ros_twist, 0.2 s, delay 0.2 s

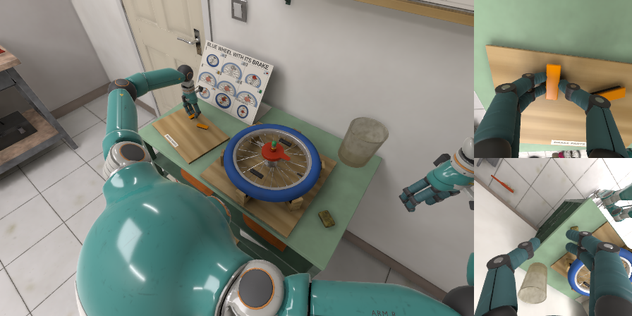R 498 -399 304, 0 0 -100, -77 63 0, 40, tips 0 -29 146, 12 28 147, -12 28 147. L 517 545 29, 1 -1 -100, -4 -100 1, 16, tips 0 16 145, 12 -17 146, -12 -17 146. Base. Camera -11 -248 820, 46 42 -78, 68 -74 0

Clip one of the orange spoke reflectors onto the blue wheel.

right_twist: {linear: {x: 0.000, y: 0.000, z: 0.000}, angular: {x: 0.00, y: 0.00, z: 0.00}}
right_gripper: {position: 0.041}
right_thumb: {thumb_x: 0.000, thumb_y: 0.000, thumb_z: 0.000}
right_index: {index_x: 0.000, index_y: 0.000, index_z: 0.000}
right_middle: {middle_x: 0.000, middle_y: 0.000, middle_z: 0.000}
left_twist: {linear: {x: 0.022, y: -0.083, z: 0.142}, angular: {x: 0.00, y: 0.01, z: -0.09}}
left_gripper: {position: 0.002}
left_thumb: {thumb_x: 0.000, thumb_y: 0.000, thumb_z: 0.000}
left_index: {index_x: 0.000, index_y: 0.000, index_z: 0.000}
left_middle: {middle_x: 0.000, middle_y: 0.000, middle_z: 0.000}
cmd_vel: {linear: {x: 0.000, y: 0.000}, angular: {z: 0.00}}
